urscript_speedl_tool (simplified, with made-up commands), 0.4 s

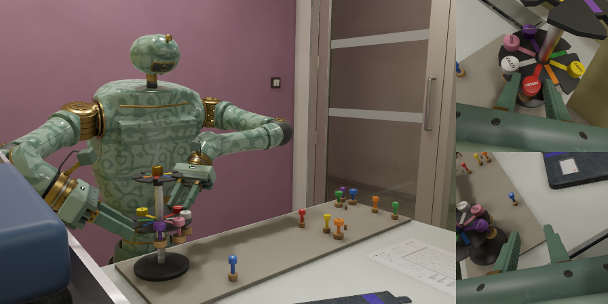R -195 266 685, 77 60 23, 28 0 -96, 36. L -128 303 931, -33 60 -73, -91 -1 41, 35. Base. Camera 458, 0 18 98, 100 1 0

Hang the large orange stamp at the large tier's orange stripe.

right: speedl(in_tool([0.000, 0.000, 0.000, 0.00, 0.00, 0.00]), a=5)
right: rq_move(171)
left: speedl(in_tool([0.000, 0.001, -0.031, 0.00, 0.00, 0.00]), a=5)
left: rq_move(170)
set_base([0.000, 0.000, 0.000])
